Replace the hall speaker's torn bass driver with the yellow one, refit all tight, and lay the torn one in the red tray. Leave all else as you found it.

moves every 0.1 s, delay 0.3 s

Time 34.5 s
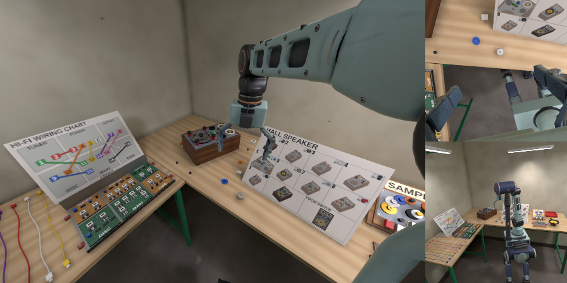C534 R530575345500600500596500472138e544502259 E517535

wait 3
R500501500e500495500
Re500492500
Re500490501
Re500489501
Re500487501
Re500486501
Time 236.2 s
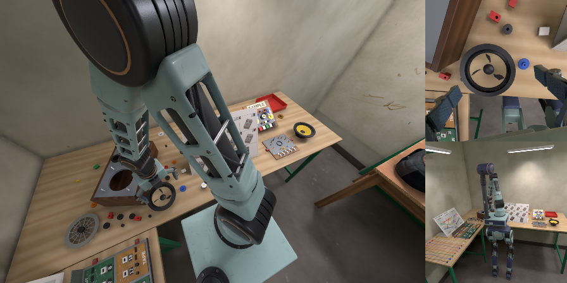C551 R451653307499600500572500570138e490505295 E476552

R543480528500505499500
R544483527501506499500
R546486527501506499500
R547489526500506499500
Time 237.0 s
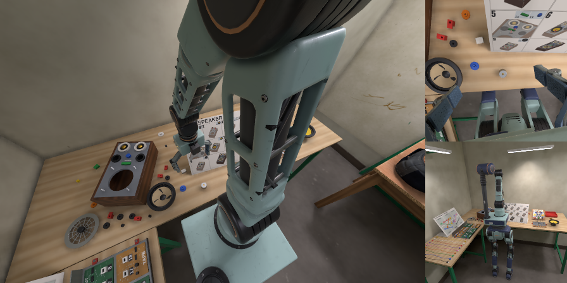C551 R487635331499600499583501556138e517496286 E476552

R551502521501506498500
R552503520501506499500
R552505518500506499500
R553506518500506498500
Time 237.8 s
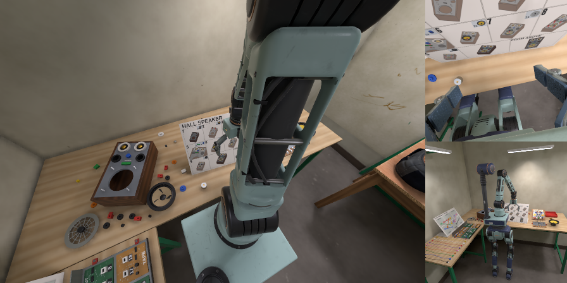C551 R530635349499600499591501541138e524498294 E476552

R551509516500505499500
R552509517500506498500
R550510518500506499500
R549510519501505499500
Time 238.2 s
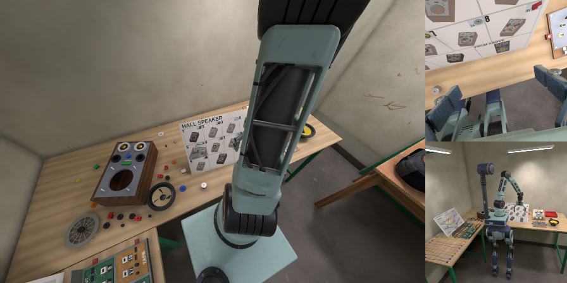C551 R553639356499600500594501534138e530502305 E476552

R549511521501505499500
R547512523500506499500
R546512525500506499500
R545513527501505499500
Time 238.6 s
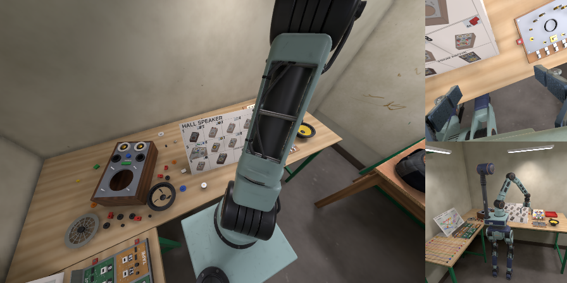C551 R575643364499600499597501526138e540509317 E476552

R545513528501505499500
R543513528501506499500
R543513529501506499500
R543513529501505499500
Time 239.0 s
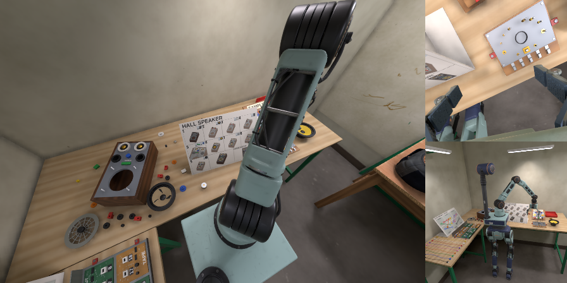C551 R593648373499600499598501518138e551520328 E476552

R541513527501505499500
R538512525501505499500
R532510522
R525508518501501499500
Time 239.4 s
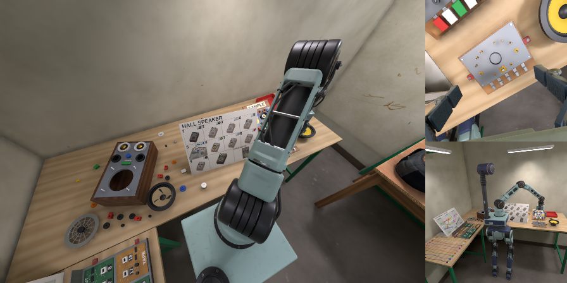C551 R614654388499600499600501509138e562536337 E476552

R517505512
R508502506
hold
hold
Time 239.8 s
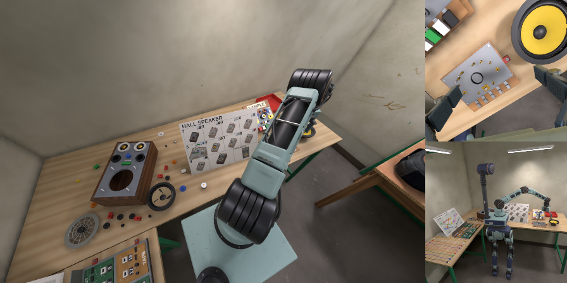C551 R627659396499600499600501505138e572553342 E476552

hold
B500498500
B500493500
B500486500
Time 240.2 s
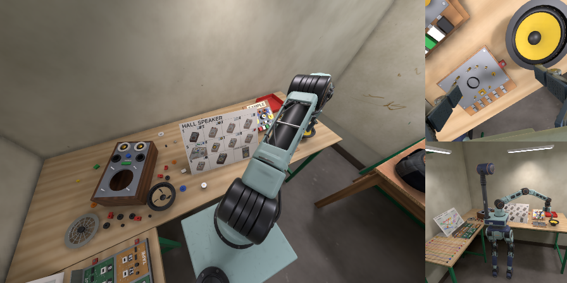C551 R631660399500600500600500504138e573555342 E476552

B500479500
B500473500
B500469500
B499467500
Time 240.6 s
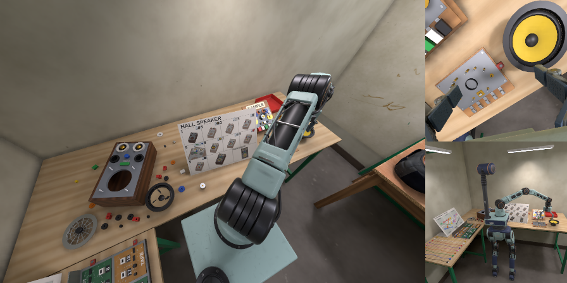C551 R631659399500600500600500504138e573555342 E476552

B499469500
B500471500
B500476499
B500482499
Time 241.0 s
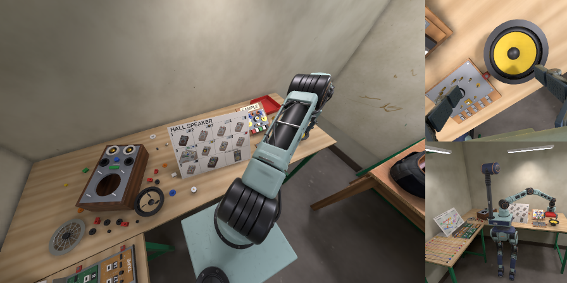C551 R631660399500600500600500504138e575555343 E476552

B500489500
hold
hold
hold
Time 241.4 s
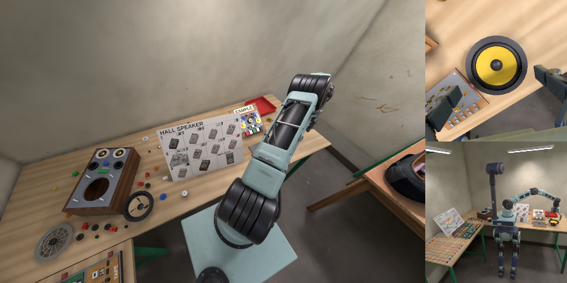C552 R630660399500600500600500504138e573555342 E476552

hold
hold
hold
R500506502
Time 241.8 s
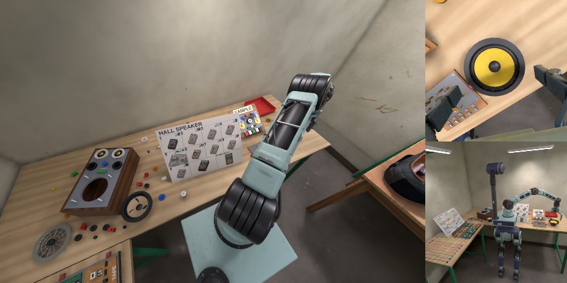C551 R631659399500600500600500504138e573555342 E476552

R499511505
R499514506
R499512505
R499513503
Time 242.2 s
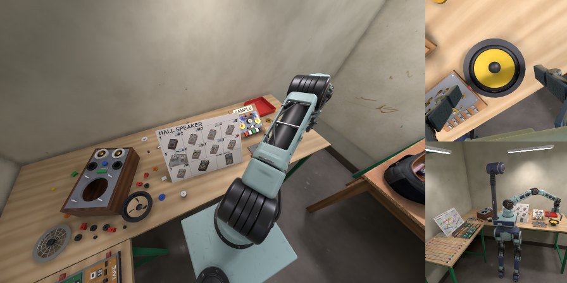C551 R631661399500600500600500504138e573556343 E476552

R500514501
R500513500
R500510500
R500505500
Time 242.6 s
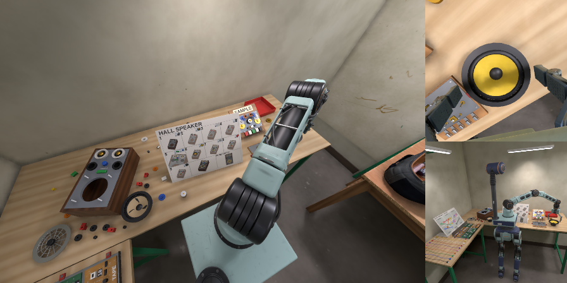C551 R630667401500600500600500504138e574561344 E476552

hold
hold
hold
R500500500500500500486
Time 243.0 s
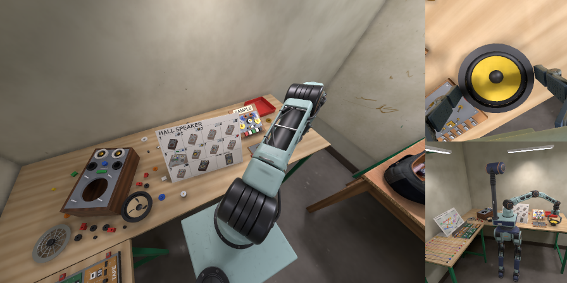C551 R630670401500600500600500504138e574563344 E476552

hold
hold
hold
hold
hold
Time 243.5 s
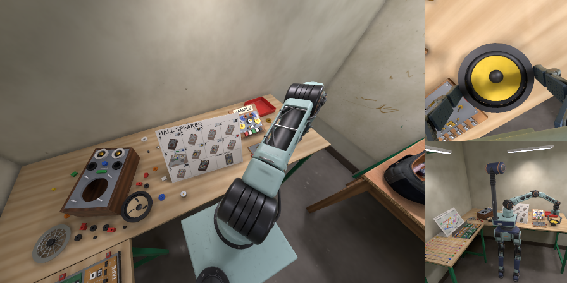C551 R630670401500600500600500504136e574563344 E476552

R500497500
R500490500
R500479501
R501468501
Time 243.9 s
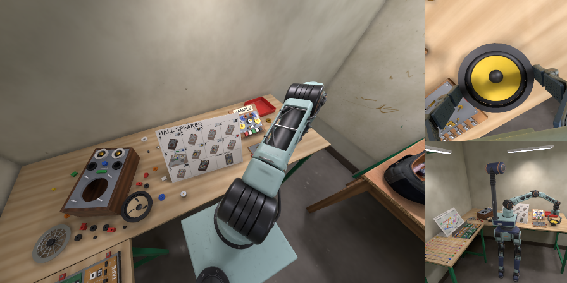C551 R630670401500600500600500504133e574563344 E476552

R500463500
R500464500
R500474499
R500488500
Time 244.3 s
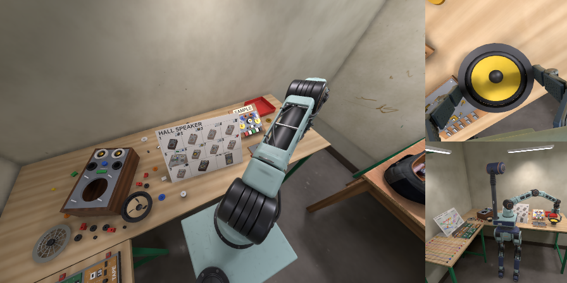C552 R630665401500600500600500504133e573559343 E476552

R500497500
hold
hold
B500502500
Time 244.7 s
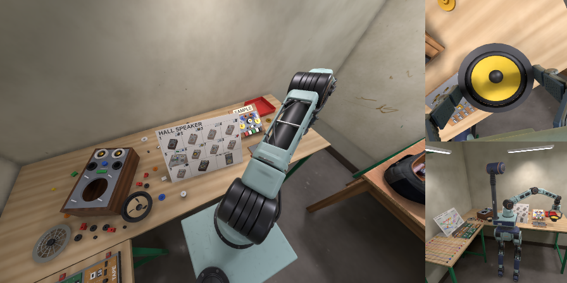C551 R630653401500600500600500504133e572553342 E476552

B500507500
B501515501
B502522501
B502527501
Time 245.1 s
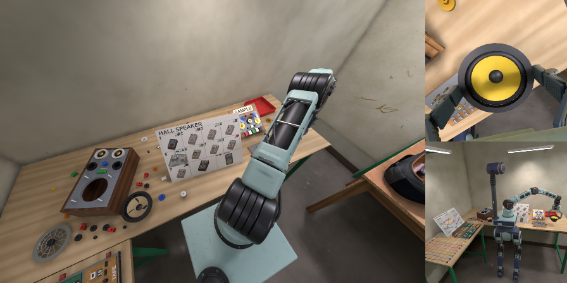C552 R630653401500600500600500504133e572554342 E476552

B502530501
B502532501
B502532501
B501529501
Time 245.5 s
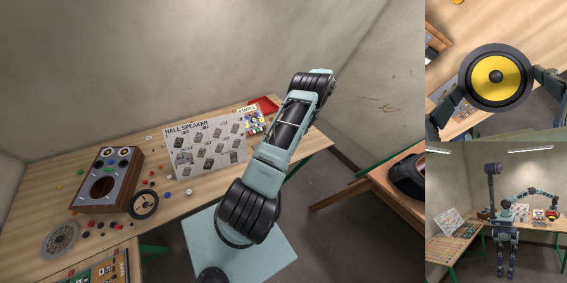C552 R630653401500600500600500504133e572554342 E476552

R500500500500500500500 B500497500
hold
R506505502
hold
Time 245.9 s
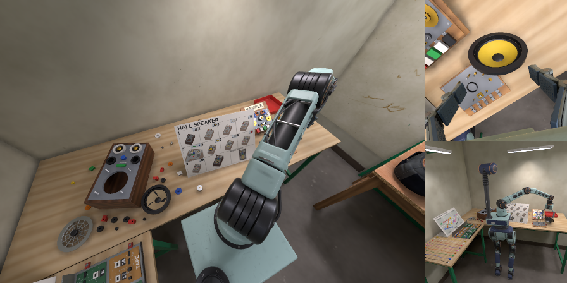C551 R631652401501600500600499505124e573553342 E476552

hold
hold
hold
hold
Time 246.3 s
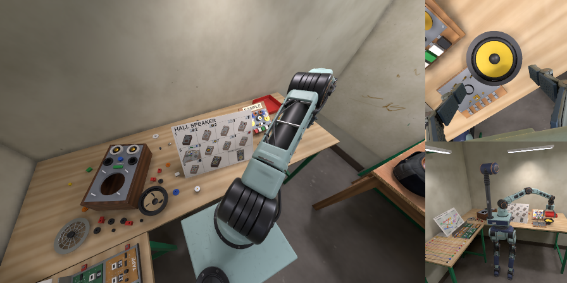C552 R630653401500600500600500505124e572553342 E476552

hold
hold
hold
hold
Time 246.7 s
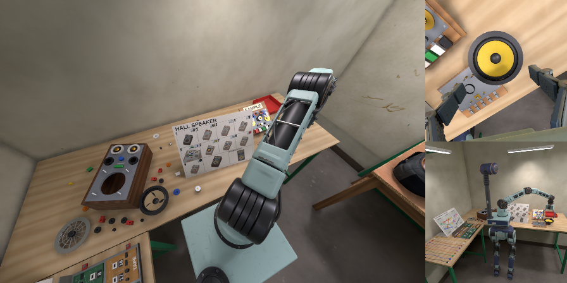C551 R630652401501600500600499505124e573553342 E476552

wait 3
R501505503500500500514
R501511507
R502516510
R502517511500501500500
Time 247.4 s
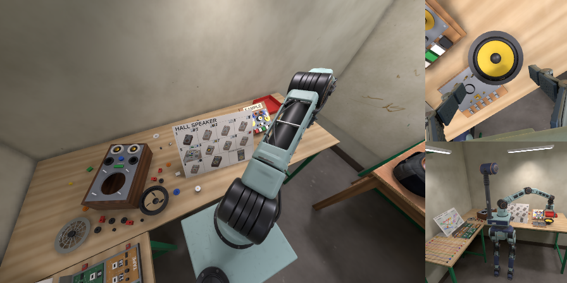C551 R630652401500600500600500505124e572553342 E476552

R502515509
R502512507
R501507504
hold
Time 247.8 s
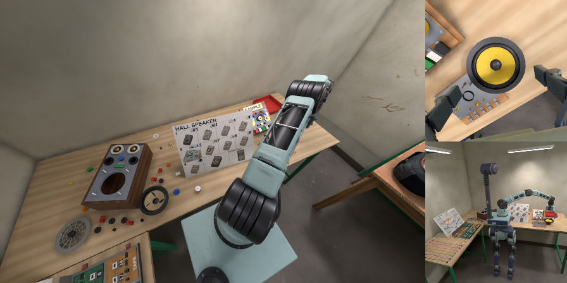C551 R631658405500600500600500504138e574562344 E476552

R500500501
hold
hold
R500506500
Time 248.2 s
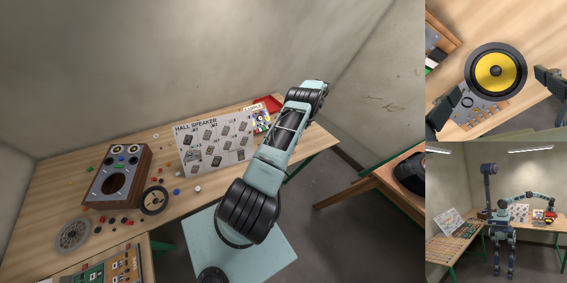C551 R632662407500600500600500504138e575566345 E476552

R500512500
R500516500
R500514501
R500513500
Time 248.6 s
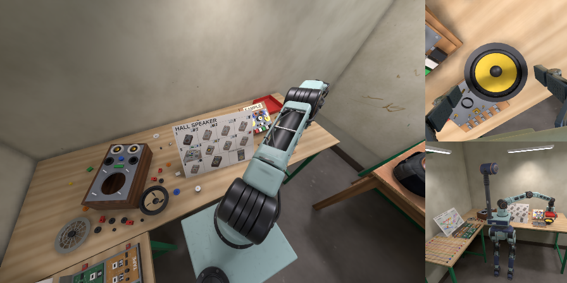C551 R632663407500600500600500504138e575567345 E476552

R500511500
hold
R500501500
R500500500
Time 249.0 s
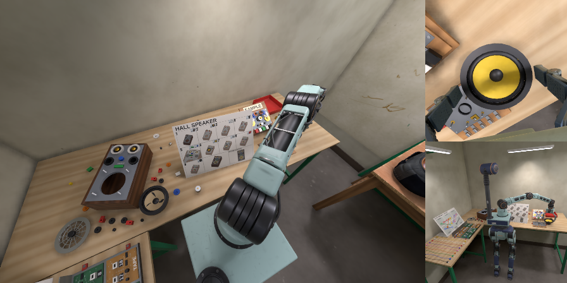C551 R632668407500600500600500504138e576571345 E476552

hold
R500500500500500500486
hold
hold
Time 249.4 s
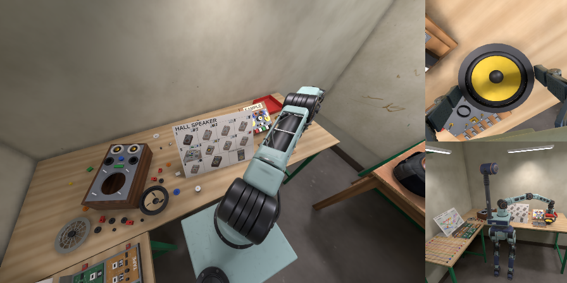C551 R632670407500600500600500504138e576572345 E476552

hold
hold
hold
R500499500
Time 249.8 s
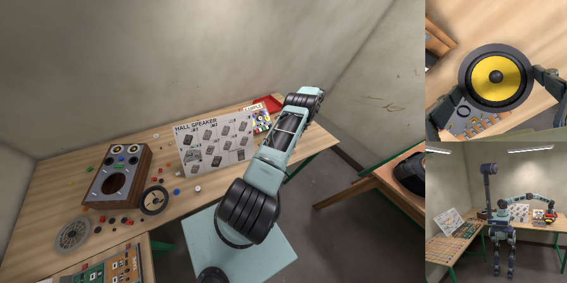C551 R632670407500600500600500504133e576572345 E476552

R500493500
R500485500
R501473501
R500464500
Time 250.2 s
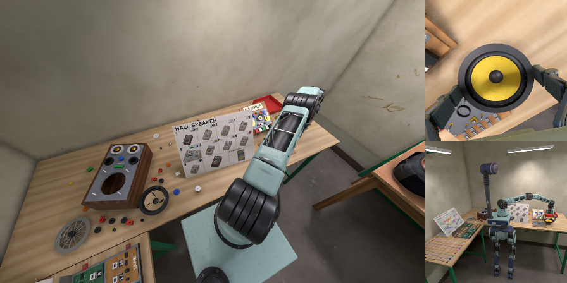C551 R631670407500600500600500504133e576572345 E476552

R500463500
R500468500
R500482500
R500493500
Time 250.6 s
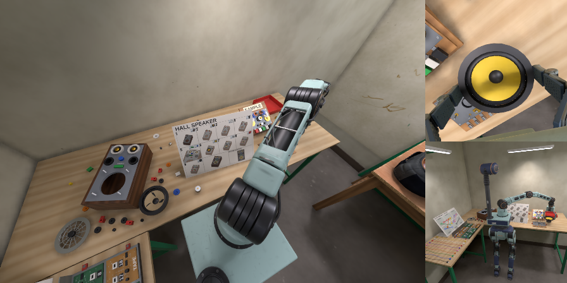C552 R632659407500600500600500504133e575566344 E476552

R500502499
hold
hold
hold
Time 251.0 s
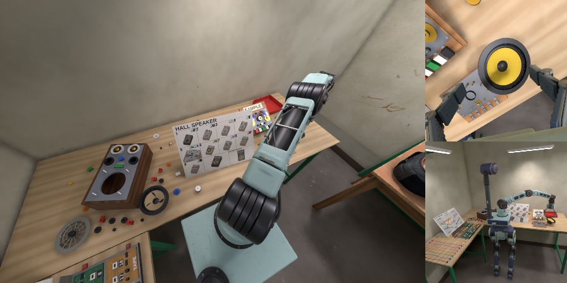C551 R632652407501600500600499504124e575562344 E476552

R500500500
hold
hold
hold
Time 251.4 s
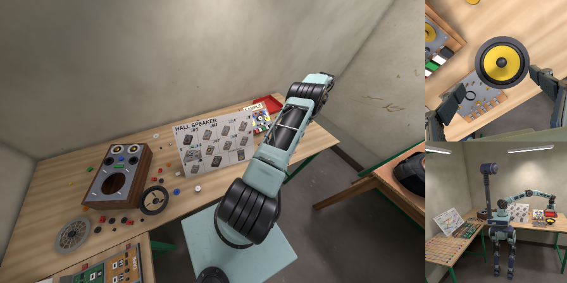C551 R632653407500600500600500504124e575562344 E476552

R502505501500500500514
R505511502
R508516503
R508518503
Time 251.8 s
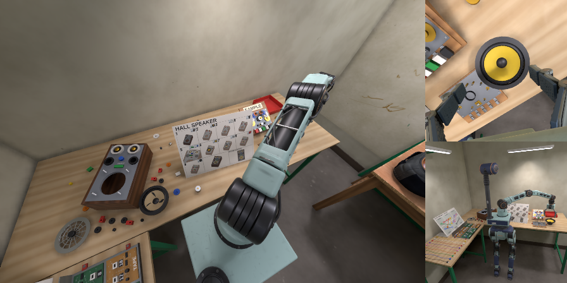C551 R632653407500600500600500504124e575562344 E476552

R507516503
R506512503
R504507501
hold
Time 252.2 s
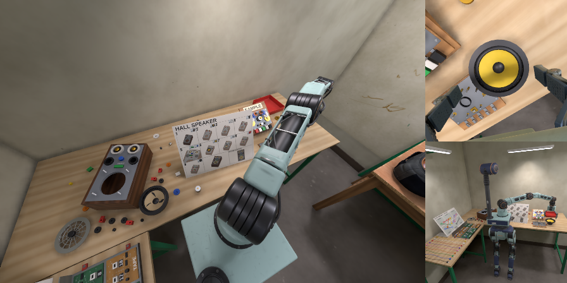C551 R635660408500600500600500504138e578571344 E476552

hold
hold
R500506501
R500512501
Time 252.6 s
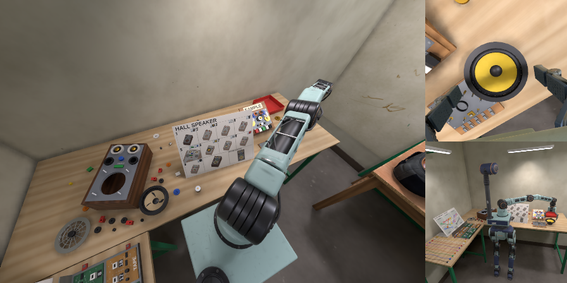C551 R636662409500600500600500504138e580577344 E476552

R500515501
R500515501
R500513500
R500511500
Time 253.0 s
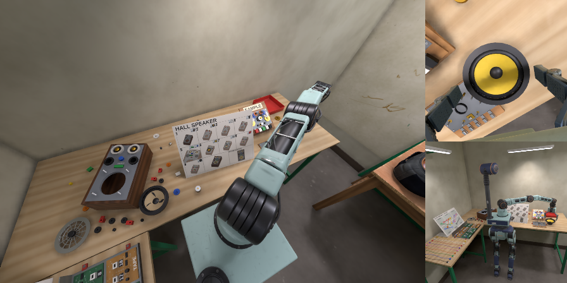C551 R636666409500600500600500504138e580579344 E476552

R500505500
hold
hold
R500500500
